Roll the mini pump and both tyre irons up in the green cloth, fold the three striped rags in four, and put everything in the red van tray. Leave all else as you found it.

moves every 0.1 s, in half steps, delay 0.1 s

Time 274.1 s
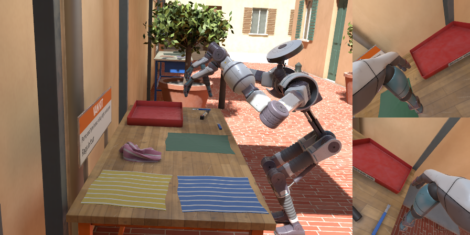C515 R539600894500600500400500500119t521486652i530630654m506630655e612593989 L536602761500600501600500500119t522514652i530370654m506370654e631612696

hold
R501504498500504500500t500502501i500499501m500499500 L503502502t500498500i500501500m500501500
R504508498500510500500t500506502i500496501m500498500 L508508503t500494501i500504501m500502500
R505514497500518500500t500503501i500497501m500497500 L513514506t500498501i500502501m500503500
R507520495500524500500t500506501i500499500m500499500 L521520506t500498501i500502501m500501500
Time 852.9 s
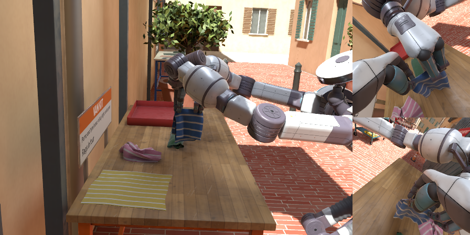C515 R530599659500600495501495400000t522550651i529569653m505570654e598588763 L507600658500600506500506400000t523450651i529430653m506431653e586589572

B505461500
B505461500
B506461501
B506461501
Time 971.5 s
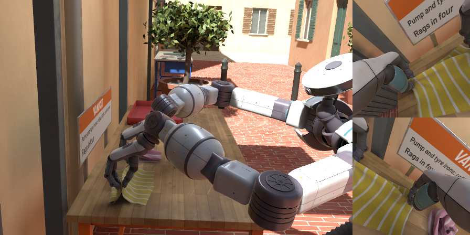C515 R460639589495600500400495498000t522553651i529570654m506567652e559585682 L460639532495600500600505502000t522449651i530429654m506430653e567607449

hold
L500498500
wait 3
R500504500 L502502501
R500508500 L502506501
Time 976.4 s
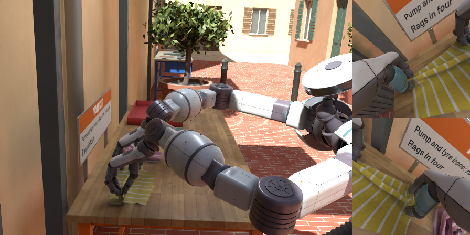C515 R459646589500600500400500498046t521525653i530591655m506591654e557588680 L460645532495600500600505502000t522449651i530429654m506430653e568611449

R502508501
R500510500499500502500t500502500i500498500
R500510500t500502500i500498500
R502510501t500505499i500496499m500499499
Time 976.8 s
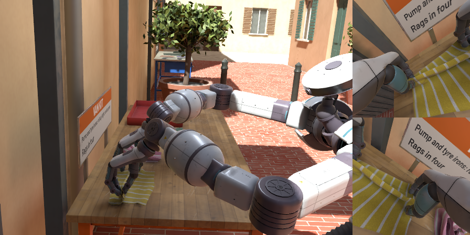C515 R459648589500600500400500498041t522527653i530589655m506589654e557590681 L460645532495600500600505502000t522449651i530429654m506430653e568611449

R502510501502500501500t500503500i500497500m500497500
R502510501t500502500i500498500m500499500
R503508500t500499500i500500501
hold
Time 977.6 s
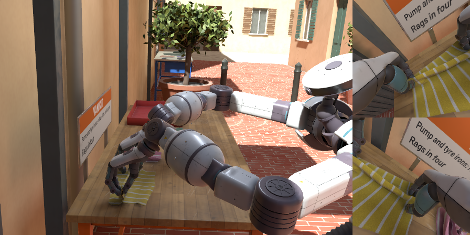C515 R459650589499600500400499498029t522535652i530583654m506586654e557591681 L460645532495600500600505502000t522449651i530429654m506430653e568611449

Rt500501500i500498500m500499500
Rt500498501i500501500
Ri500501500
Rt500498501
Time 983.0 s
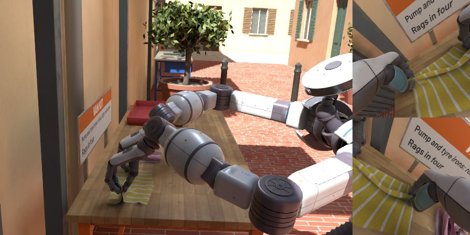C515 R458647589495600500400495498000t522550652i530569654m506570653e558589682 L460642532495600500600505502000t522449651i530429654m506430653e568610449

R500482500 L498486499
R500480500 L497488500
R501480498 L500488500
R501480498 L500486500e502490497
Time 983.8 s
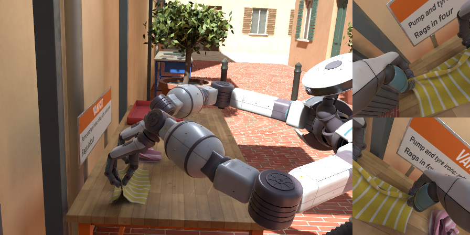C515 R459638589496600500400496498000t522550652i530569654m506570653e558585682 L460636532495600500600505502000t522449651i530429654m506430653e567606450

R501486498 L498490499
R500488500 L500492500
L500496500
hold
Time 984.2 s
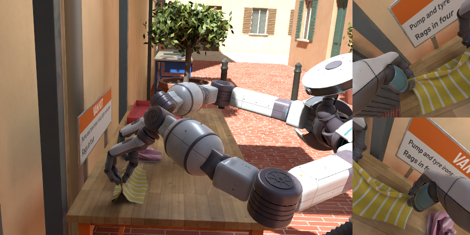C515 R459636589496600500400496498000t522550652i530569654m506570653e558584681 L460635532495600500600505502000t522449651i530429654m506430653e567606450

hold
hold
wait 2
R503484500 L503484500
R506466502e506478505 L504466501502502501500
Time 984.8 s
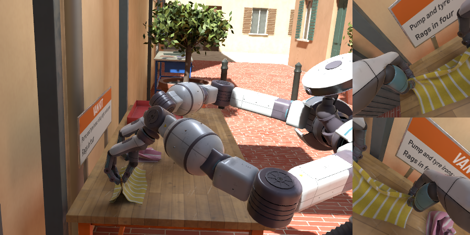C515 R459636589496600500400496498000t522550652i530569654m506570653e558584681 L460634532495600500600505502000t522449651i530429654m506430653e567605450

R509446505500502503500e509468502 L507446501e498474499
R508436506e509470505 L508438499e500466500
R506434505e508472503 L506434502500500503500
R505446507500500500500e508476503 L506448502e499484502
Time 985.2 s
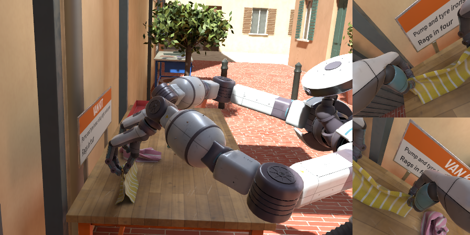C515 R460623589494600500400494499000t522550652i530569654m506570653e560578682 L461622532494600500600506501000t522449651i530429654m506430653e567599450

R503454505500500503500e508478503 L502454501499500502500e498480503
R502460504 L500462500
R500462503500502503500 L500464500499502502500
R503472502 L503476500
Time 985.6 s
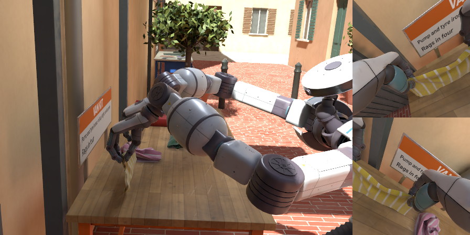C515 R461614590493600500400493499000t522550652i530569654m506570653e561574683 L462613532493600500600507501000t522449651i530429654m506430653e566595451

R502484501 L503484500
R499492502 L499492502502500501500
R493500499 L492502501
R488506499 L487508500
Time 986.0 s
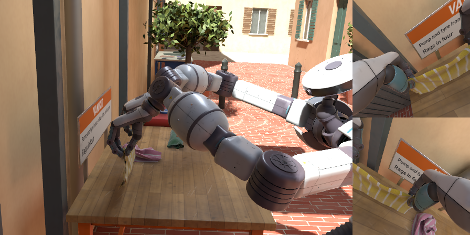C515 R461610591492600500400492499000t522550652i530569654m506570653e561573682 L462610532492600500600508500000t522449651i530429654m506430653e566595451

R484510500 L483510499500500497500
R483512502 L483512499
R484514500 L487514500
R488514499 L490514500
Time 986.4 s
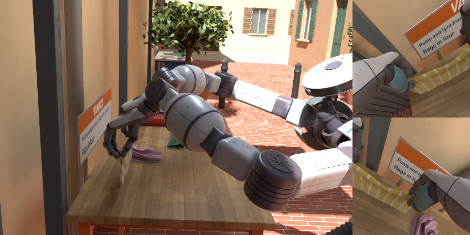C515 R458612591492600500400492500000t522550652i530569654m506570653e560575681 L458612532493600500600507500000t522449651i530429654m506430653e565596453

R491514498500500500500e497502495 L491514498
R493516499e497500495 L493516499
R494516501 L494516501
R494516501 L494516501
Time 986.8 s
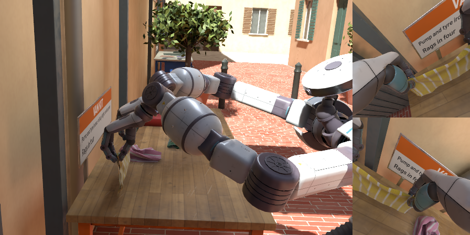C515 R456616591493600500400493500000t522550652i530569654m506570653e559575680 L457615532493600500600507500000t522449651i530429654m506430653e564597453

R497518500 L496518499
R498518499 L497518500
R502516501 L503516500
R507514501500500497500 L508514499
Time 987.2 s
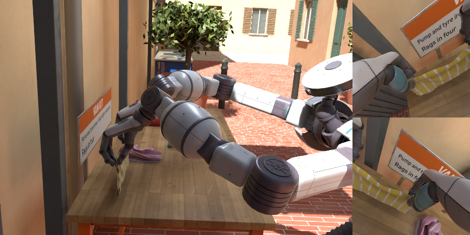C515 R455620591493600500400493500000t522550652i530569654m506570653e559577680 L456619532493600500600507501000t522449651i530429654m506430653e565599453

R514512501 L516514500500500497500
R521512499 L523514500e511500486
R526514500 L526514500
R527514501500500497500 L527512501
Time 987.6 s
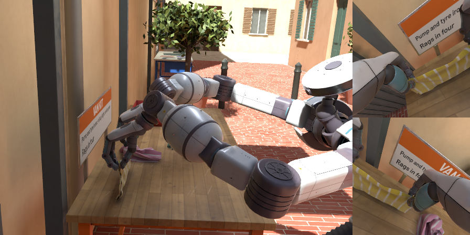C515 R459622591494600500400494500000t522550652i530569654m506570653e560578683 L460622532494600500600506501000t522449651i530429654m506430653e567600450

R530518501 L530518501500500497500
R530520501 L530520501
R533522500e507500513 L533522500
R536522500500500497500 L536522500
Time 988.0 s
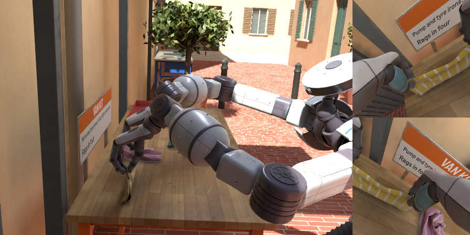C515 R465627591495600500400495500000t522550652i530569654m506570653e562580686 L466626532495600500600505501000t522449651i530429654m506430653e569603447

R538522500 L538522500501500498500
R541526499 L540524501
R538526500501500498500 L537526501500500497500e516506480
R536524500 L536524500e515502481
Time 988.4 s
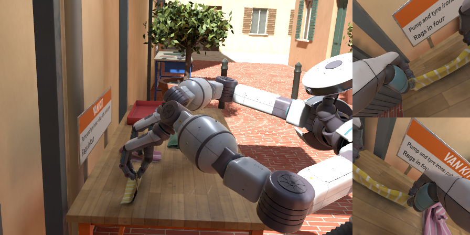C515 R474632591495600500400495500000t522550652i530569654m506570653e564582690 L475632532495600500600505501000t522449651i530429654m506430653e573605442

R533522500500500497500e507500511 L533522500500500497500
R530520501500500497500 L530520498
R530520501 L528520499500500497500
R527522501500500497500 L527520501
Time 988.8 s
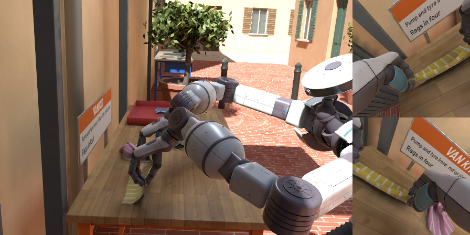C515 R481637591496600500400496500000t522550652i530569654m506570653e566583693 L482636532496600500600504501000t522449651i530429654m506430653e576607439

R526520500 L524522501500500497500
R526520500500500497500 L526520500
R526520500 L526518500500500497500
R524520501 L524518501
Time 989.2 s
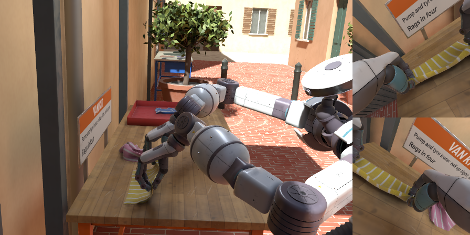C515 R487641591498600500400498500000t522550652i530569654m506570653e567585695 L488641532498600500600502501000t522449651i530429654m506430653e578609437

R524518501501500496500 L522518502501500498500e511502489
R523518500 L521518499
R520516498 L520518498500500497500
R518518499 L520518500
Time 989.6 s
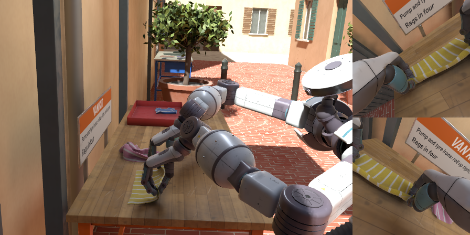C515 R492645591500600500400500500000t522550652i530569654m506570653e568587697 L493645532499600500600501501000t522449651i530429654m506430653e580610435

R513512500e503500505 L513512503
R510510500e502498501 L507508501501500498500
hold
L503500500
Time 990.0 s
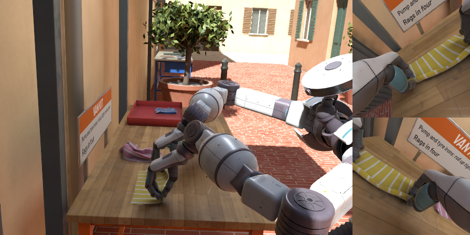C515 R495648591500600500400500500000t522550652i530569654m506570653e568587697 L495647532500600500600500501000t522449651i530429654m506430653e581611434

R500500500
L500500500
R500498500 L498498499
R496490499 L496490499
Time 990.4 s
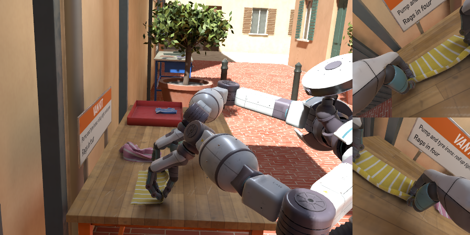C515 R495648591500600500400500500000t522550652i530569654m506570653e568587697 L496647532500600500600500501000t522449651i530429654m506430653e581611434

R492478501 L492480501500500503500
R489466501500500503500 L489466501499500504500
R487456500501500506500 L487456500499500504500
R490452500499500507500e502476497 L490452500499500504500
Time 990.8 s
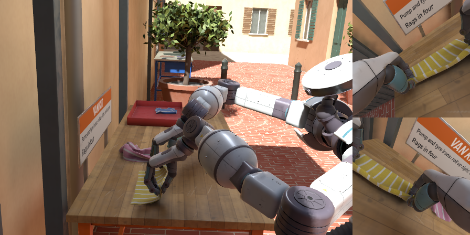C515 R493641591498600500400498500000t522550652i530569654m506570653e568584697 L493640532498600500600502501000t522449651i530429654m506430653e580609435

R493454499501500506500e504476501 L493454499501500506500
R496454499501500506500e504478501 L496452499499500507500e500476497
R498454499501500506500e504480501 L500454500499500507500e500476500
R506450499499500507500e508478503 L504450501501500506500e501480498
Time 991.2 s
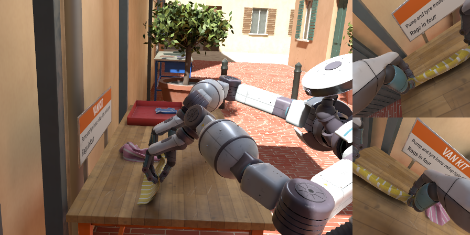C515 R491631591493600500400493500000t522550652i530569654m506570653e569580697 L492630532493600500600507501000t522449651i530429654m506430653e580604435

R510446500499500507500e511476506 L510446500501500506500e502480497
R517446501499500507500e511478506 L517448501499500507500e505480494
R520444500499500507500e511478509 L520444500499500507500e506480492
R524452501499500507500e513478506 L523450500499500507500e508478493
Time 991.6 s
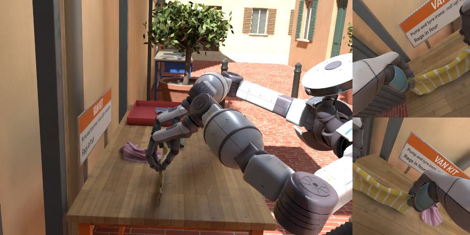C515 R494619591488599500401488500000t522550652i530569654m506570653e572575699 L495618532488599500599512501000t522449651i530429654m506430653e581600434

R526460500499500507500 L526460500499500507500
R526474500502500507500 L526476500499500507500
R526490500501500506500 L526490500499500507500
R526500500501500506500 L526500500501500506500
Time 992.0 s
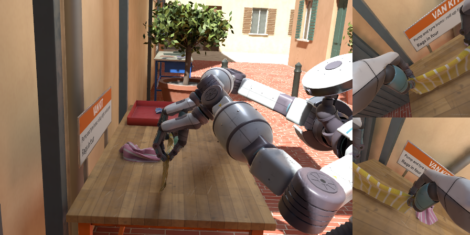C515 R500613591482598500402482500000t522550652i530569654m506570653e574572701 L500612532482598500598518501000t522449651i530429654m506430653e583598432

R527504501501500506500 L530504501501500506500
R528506499501500506500 L530506501501500506500
R528508499499500504500 L528506499499500504500
R523508500499500504500e508498509 L523508500499500504500
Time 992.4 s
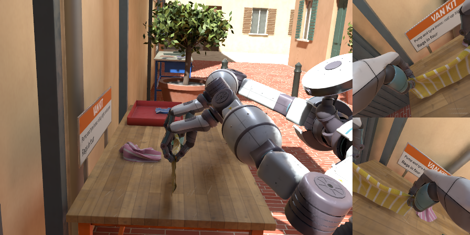C515 R506614591478597500403478500000t522550652i530569654m506570653e576573703 L507613532477597500597523501000t522449651i530429654m506430653e586599429

R518510499500500503500 L517510501
R516512500500500503500 L513512500500500503500
R510516500 L511514499
R507516501 L508516499
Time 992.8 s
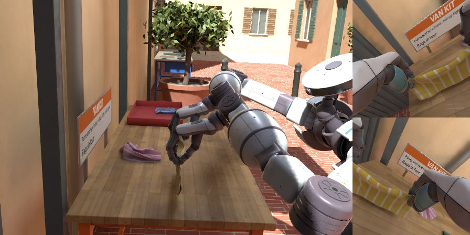C515 R509616591475597500403475500000t522550652i530569654m506570653e576574704 L510616532475597500597525501000t522449651i530429654m506430653e588600427

R507516501 L507518501
R504518501502500501500 L504518501
R500516500 L499516502
R491514498500500500500 L490514500e500500500
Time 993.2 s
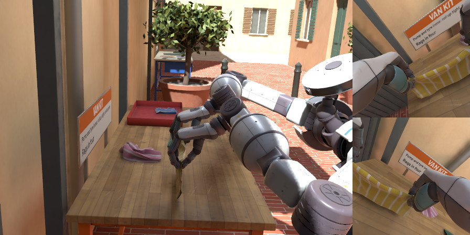C515 R510620591475597501403475500000t522550652i530569654m506570653e576575704 L511619532475597500597525501000t522449651i530429654m506430653e589602427

R483514499500500497500 L483514499
R476514501 L477514500500500497500
R473514502500500497500e495504496 L474514500
R472518501498500496500e495500493 L470516499500500497500
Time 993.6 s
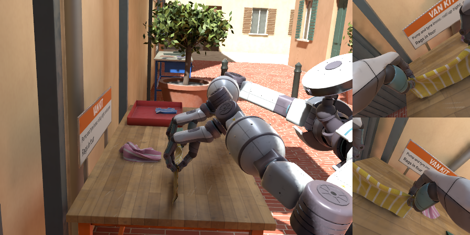C515 R505623591477597500403477500000t522550652i530569654m506570653e575577703 L506623532476597500597524500000t522449651i530429654m506430653e587603428

R470518499498500496500e492506491 L470518499501500496500
R466520498501500496500 L466522498499500494500
R460522499501500496500 L460524499499500494500
R456528501499500494500 L456528501501500496500
